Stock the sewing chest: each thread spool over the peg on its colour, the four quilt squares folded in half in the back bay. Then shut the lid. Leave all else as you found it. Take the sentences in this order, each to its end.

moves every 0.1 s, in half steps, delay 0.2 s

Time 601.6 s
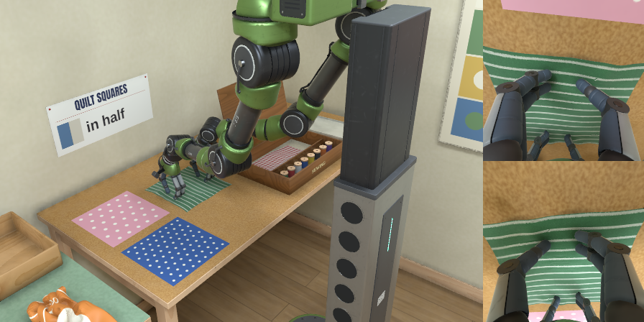C528 R452737660500600500576500435037t500471646i512525646m488525646e541659615 L425737630500600500424500565037t500528646i512474646m488474647e486659549

R515510489t500507499i500495500m500495500 L513510488t500493499i500505500m500505500
R515510489t500507499i500495500m500495500 L512510489t500494499i500504500m500505500
R514510491t500507499i500495500m500495500 L511510491i500504500m500505500
R514510491t500507499i500495500m500495500 L512510489i500504500m500505500
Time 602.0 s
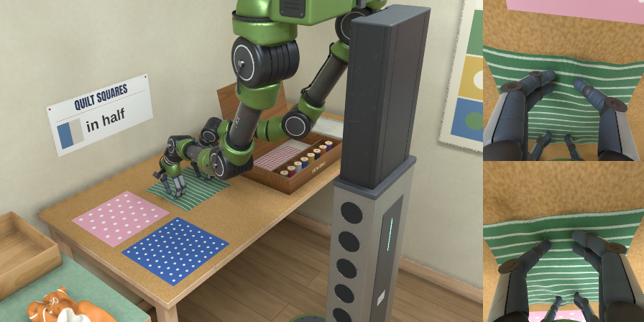C528 R453737659500600501576501435031t500473646i512520647m488520647e543660614 L426737629500600500424500565027t500524646i512480646m488480646e487660548

R514510491i500495500m500495500 L512510489t500494500i500504500
Rt500507499i500495500m500495500 L511510491i500504500m500504500
R509510492i500495500m500495500 Li500504500m500505500
Ri500495500m500495500 Lt500493499i500504500m500505500
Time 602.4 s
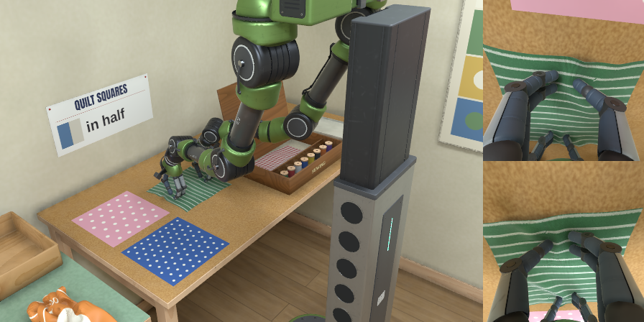C528 R454737658500600501576501435023t500475646i512515646m488515646e544661613 L427737628500600501424500565022t500523646i512484646m488484646e487661547

Rt500501500i500495500m500495500 Lt500492499i500504500m500505500
Ri500495500m500495500 Li500504500m500505500
Ri500494500m500494500 Li500504500m500505500
Ri500494500m500497500 Lt500492499i500504500m500505500
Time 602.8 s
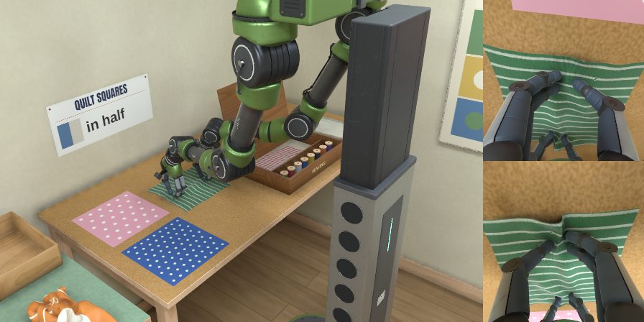C528 R454737658500600500576500435017t500477646i512511647m488511647e545661613 L427737628499600501424499565015t500522647i512489646m488490647e488661547

Rt500509497i500494497m500494497 Li500505500m500505500
Rt500521492i500485493m500485493 Lt500492499i500505500m500505500
Rt500530486i500477488m500479489 Lt500491499i500501500m500505500
Rt500526486i500478488m500480489 Lt500490497i500506498m500504498
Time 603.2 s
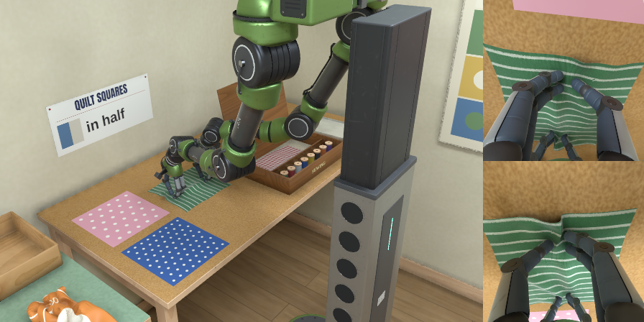C528 R455737658501600500576500435014t500477646i512509647m488508647e545661613 L427737628499600501424499565010t500520647i512491647m488495647e488661547

Rt500521489i500483491 L507512493t500478490i500516493m500513493
Rm500482491 Lt500468482i500525487m500521487
Lt500469482i500525487m500522487
L502510494t500472484i500520489m500521488
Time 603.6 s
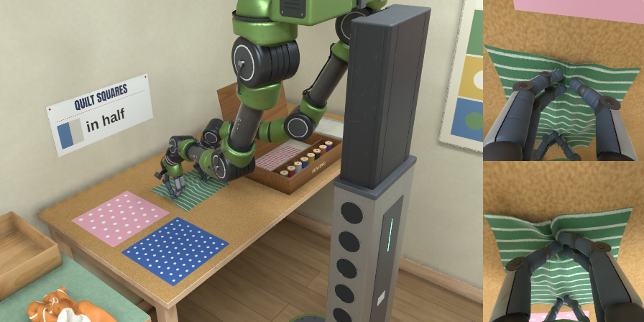C528 R455738657501600500576499435000t500489641i512501643m488502643e545661613 L428737628500600500424500565002t500515646i512493646m488499646e488661547

Ri500483491 Li500517490
Lt500474485
Rt500520489
Rm500483490
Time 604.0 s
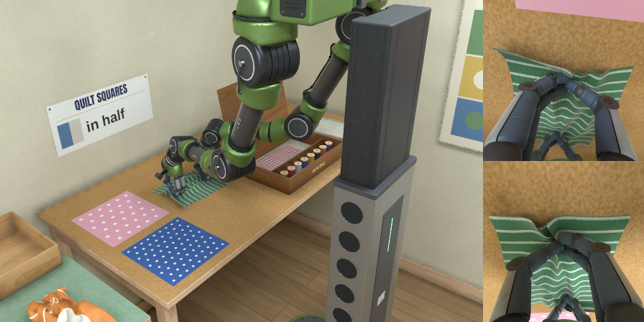C528 R455738658500600500576500435000t500490641i512501644m488501644e545661613 L428737628500600500424500565000t500511643i512501643m488500645e488661547

hold
R503502500 L502506494
R503496500 L502500494
R503488500 L502492494
R503478500 L501482496i500515491
R503468500 L501474496
R504464498 L503466497
R504462498 L503464497
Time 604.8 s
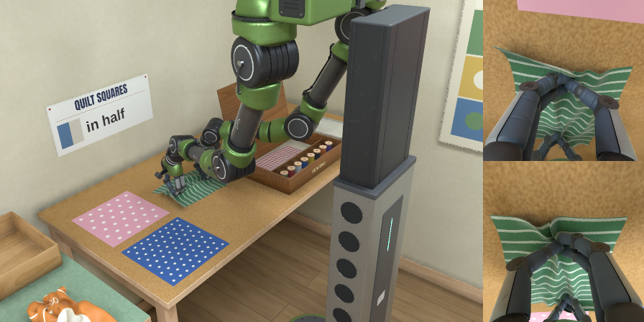C528 R455737658501600500576499435000t500490641i512501644m488501644e545661613 L428736628501600500424501565000t500511643i512503643m488500645e488661546

R505464497 L504464496
R507464495 L505466494
R508466494 L507466493
R509468492 L509468492
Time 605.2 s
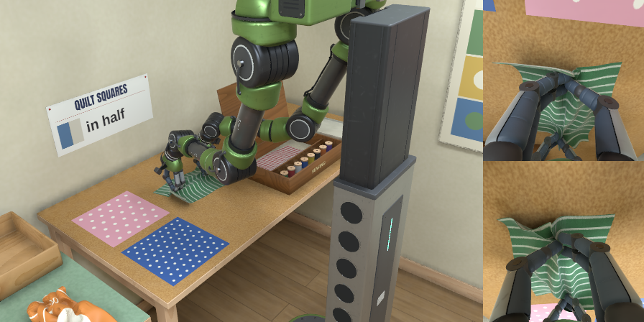C528 R455731658501600500576499435000t500490641i512501644m488501644e547662612 L428731627501600500424501565000t500511643i512503643m488500645e489662545

R509474492 L509472492
R507480495 L508480494
L504488496
R501494499
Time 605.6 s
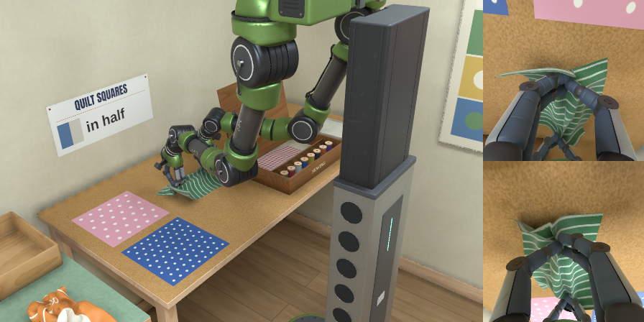C528 R456726657501600500576499435000t500490641i512501644m488501644e549663611 L429726626501600500424501565000t500511643i512503643m488500645e490663543

hold
R501498499
hold
R503496497 L501496499
R505488497 L504488496
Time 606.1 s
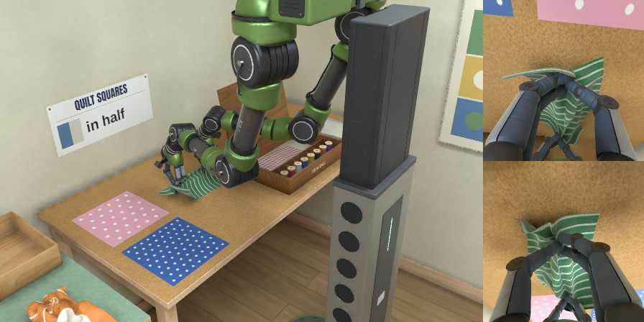C528 R456725656501600500576499435000t500490641i512501644m488501644e549663611 L430725626501600500424501565000t500511643i512503643m488500645e491663543

R507476495 L507476493
R511458491 L512458489
R516444488 L518444486
R522438482 L522436482
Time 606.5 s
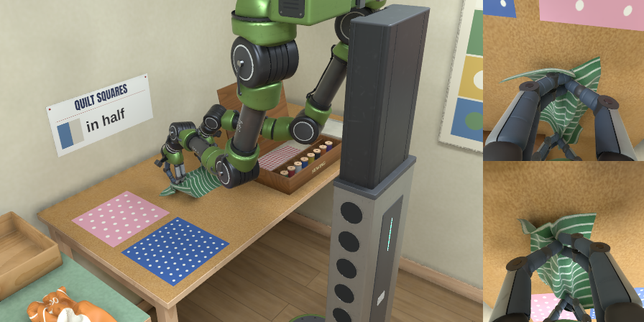C528 R457723656501600500576499435000t500490641i512501644m488501644e549663611 L430723626501600500424501565000t500511643i512503643m488500645e491663542

R526436480 L524436479
R527440479501500501500 L526440477501500501500
R528444477 L527444476
R531446474501500501500 L530448473
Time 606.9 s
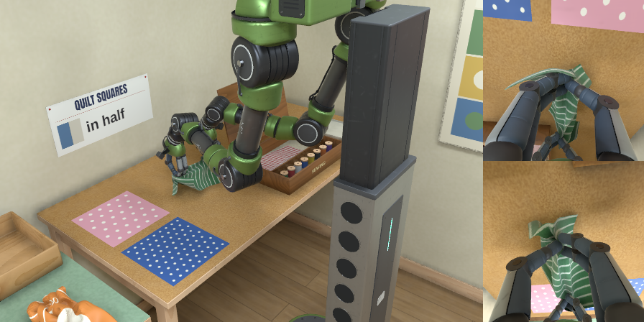C528 R460713653501600500576500435000t500490641i512501644m488501644e552664609 L433713623501600500424500565000t500511643i512503643m488500645e493665540

R534450474501500501500 L534450468500500503500
R538452469501500501500 L536452465
R542454468503500503500 L540454464502500504500
R545456465 L543456461503498503500
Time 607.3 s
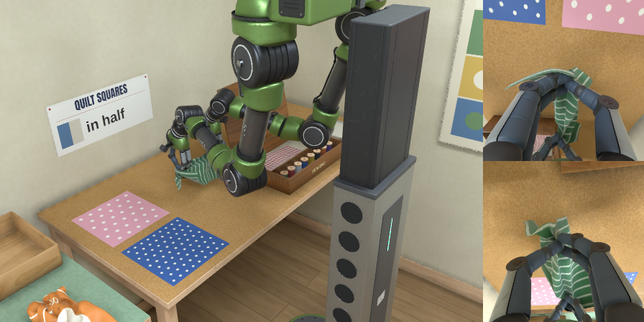C528 R464705650499600501576501436000t500490641i512501644m488501644e557666607 L438705619499600501424499565000t500511643i512503643m488500645e496666536

R547460462503500503500 L546460458503498503500
R549462460 L547462456
R553466459503500503500 L548466455501500501500
R548472465 L544474459501500501500
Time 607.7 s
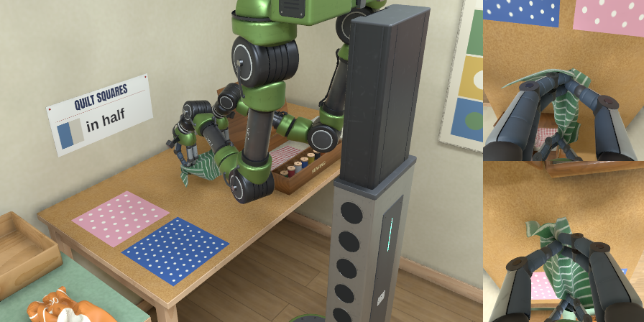C528 R471698644498600503576503436000t500490641i512501644m488501644e563668604 L445698613498600503424496564000t500511643i512503643m488500645e501668529

R539480471 L536480465500500503500
R526488483 L523488477
R514494491
L504498496500500500500
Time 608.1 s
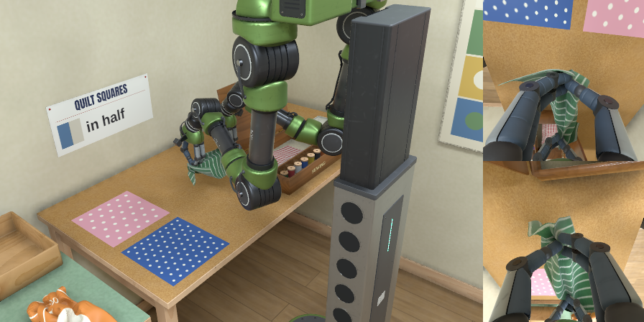C528 R478694638496600504576505436000t500490641i512501644m488501644e570669601 L451693607496600504424495564000t500511643i512503643m488500645e505669523

hold
hold
L500500497
hold
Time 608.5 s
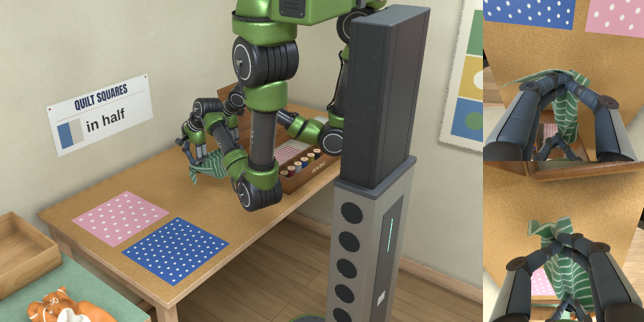C528 R479693638497600504576505436000t500490641i512501644m488501644e571669600 L452693606496600504424495565000t500511643i512503643m488500645e506670522

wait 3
R510498495 L507498493
R519494488499500499500 L516496485499500499500
R531490477 L528490474497500497500
R539486468497500497500 L536488465496500496500
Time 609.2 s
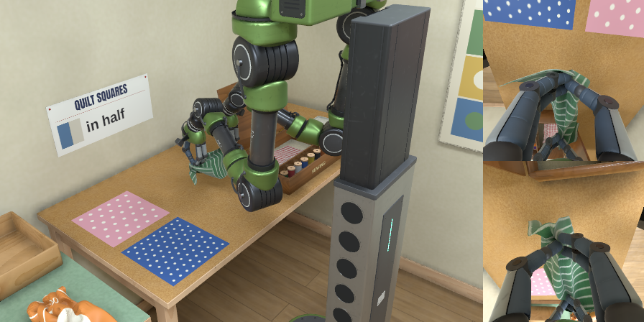C528 R479693637497600504576505436000t500490641i512501644m488501644e572669600 L453693606496600504424495565000t500511643i512503643m488500645e506670521

R546486463496500496500 L543486461496498496500
R546484463496502496500 L544486459496498496500
R542486468496502496500 L539488465496500496500
R534490474 L531490471
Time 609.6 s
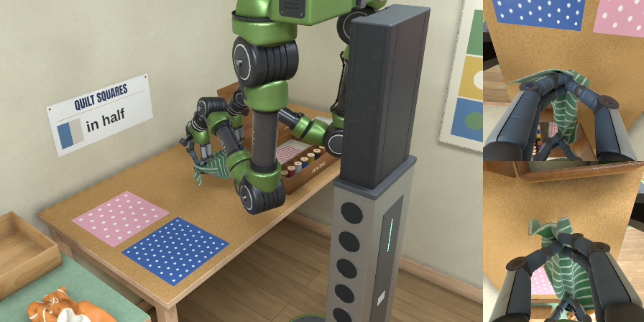C528 R485691633498600502577503436000t500490641i512501644m488501644e576670599 L458691602498600502424497565000t500511643i512503643m488500645e508670518

R522494485498500496500 L519494482
L509496490
hold
hold
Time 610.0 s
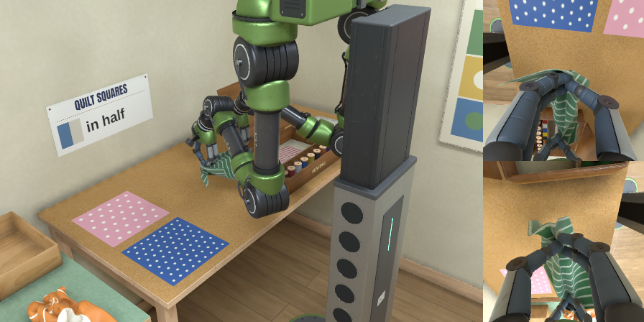C528 R490689628499600500576501435000t500490641i512501644m488501644e580670597 L463690597500600501424499565000t500511643i512503643m488500645e510670514

hold
B500499500
B500495500
B500488500
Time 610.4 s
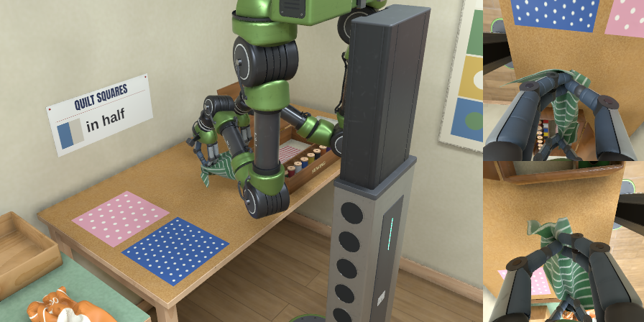C528 R491689628500600500576500436000t500490641i512501644m488501644e580670597 L464689597500600501424500565000t500511643i512503643m488500645e510670514

R504500504 B500478500
B500468500
B500459500
B501452499
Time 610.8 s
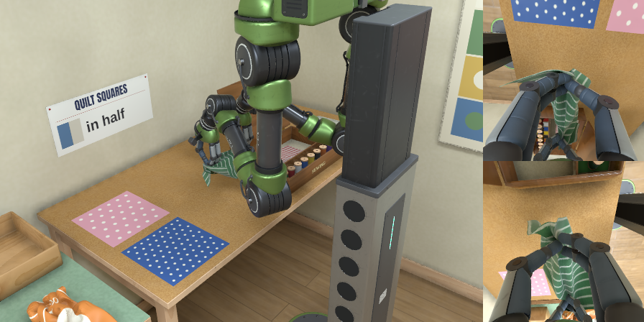C528 R493689631501600500576500436000t500490641i512501644m488501644e583670601 L466689599500600501424500565000t500511643i512503643m488500645e513670518

B501446499
B500441500
B500437500
B501435499
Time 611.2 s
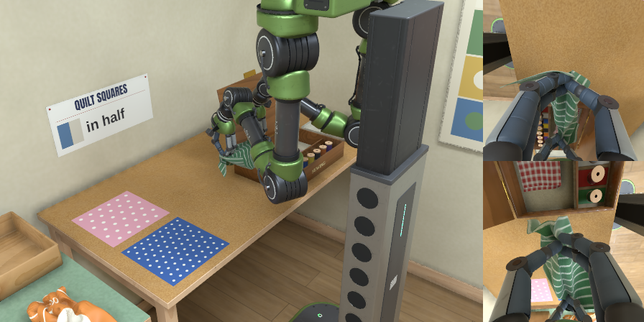C528 R507689647501600500576500435000t500490641i512501644m488501644e596670617 L480689616500600501424500565000t500511643i512503643m488500645e526670533

B501434499
B500434500
B500436500
B501440499
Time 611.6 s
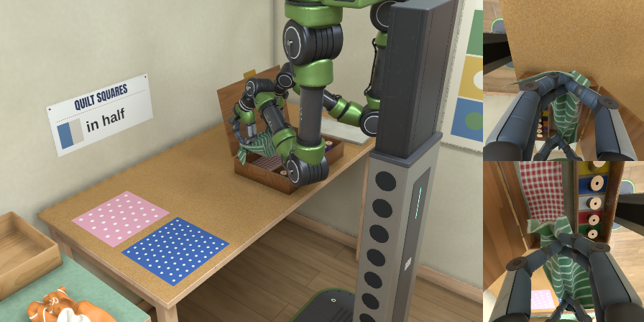C528 R525689669500600500576500435000t500490641i512501644m488501644e614670638 L498689637500600501424500565000t500511643i512503643m488500645e544670555

B501445499
B500451500
B500458500
B500466500
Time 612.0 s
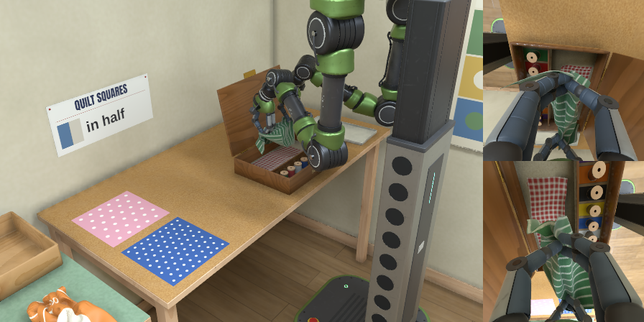C528 R543689690500600500576500435000t500490641i512501644m488501644e631670658 L516689658500600500424500565000t500511643i512503643m488500645e561670575

B500475500
B500484500
hold
hold
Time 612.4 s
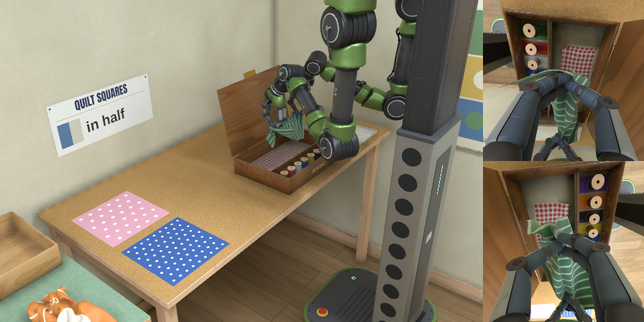C528 R553689702500600500576500435000t500490641i512501644m488501644e641670670 L526689670500600500424500565000t500511643i512503643m488500645e571670587

hold
R500498497 L500498497 B500499500
L504498501
hold
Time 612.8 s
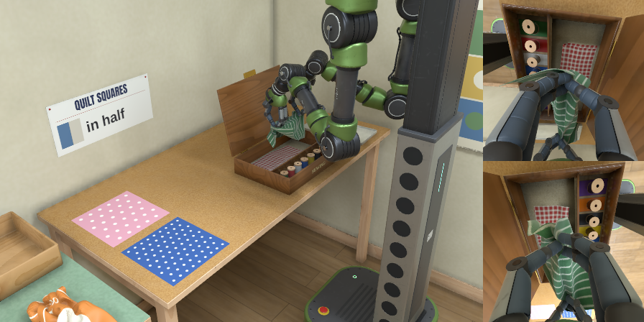C528 R553689702501600500576500435000t500490641i512501644m488501644e642670671 L526689671500600501424500565000t500511643i512503643m488500645e572670588

hold
hold
hold
hold
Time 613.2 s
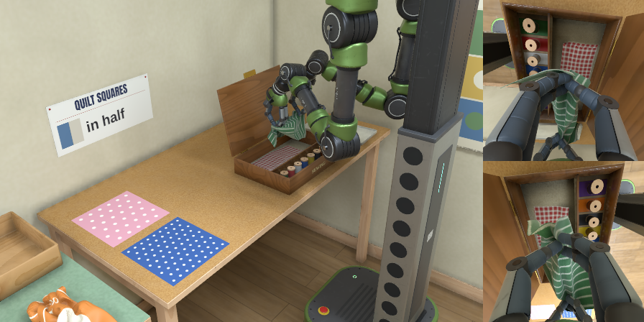C528 R554689703500600500576500435000t500490641i512501644m488501644e643670671 L527689671500600500424500565000t500511643i512503643m488500645e572670588

hold
hold
hold
R508500494499500499500 L507500493499500499500
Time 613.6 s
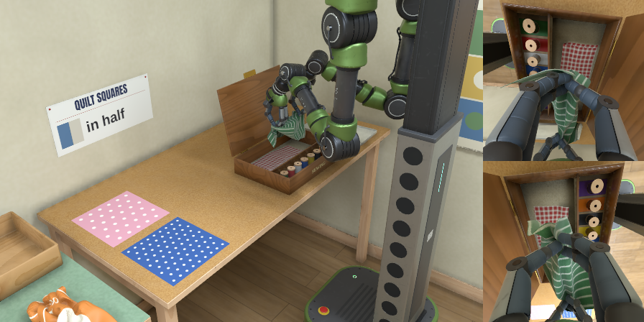C528 R554689702501600500576500435000t500490641i512501644m488501644e643670671 L527689671500600500424500565000t500511643i512503643m488500645e572670588

R516500485497500497500 L515500484497500497500
R527500473494500495500 L525502472495500493500
R536500465494500492500 L533502463492498491500
R543500460492500491500 L540502458491498489500
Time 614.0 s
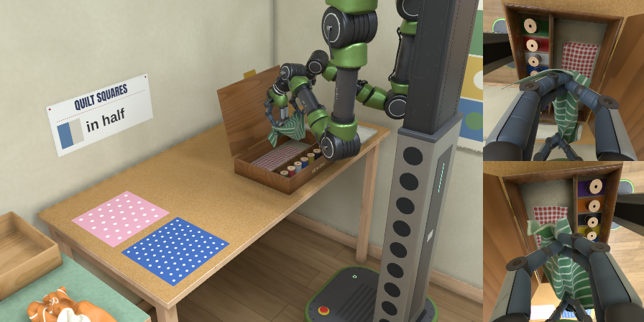C528 R555689702501600499576499435000t500490641i512501644m488501644e643670671 L528689670501600500424500565000t500511643i512503643m488500645e573670588

R544502459491500489500 L541500456491498489500
R544502459491500489500 L543502458490500491500
R547502459489500488500 L544502456488500489500
R550504459489500488500 L547506456489500488500
